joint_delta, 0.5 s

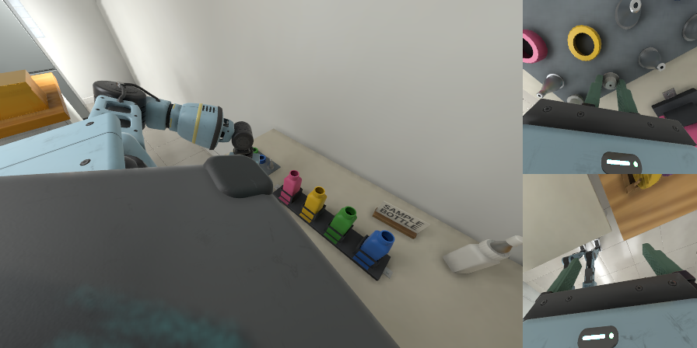R joints 123 80 -86 129 -80 100 -130, 352 -363 251, 0 -1 -100, 0 -100 1, 110. L joints 118 93 -122 114 78 -67 -104, 327 506 30, -1 1 -100, 80 -60 -1, 26. Torso joints 446. Base. Head 58 47. Camera 133 68 559, 36 59 -73, 85 -52 0

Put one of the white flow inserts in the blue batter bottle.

R500501500500500500499500 L512501529526509458534486 B500500500
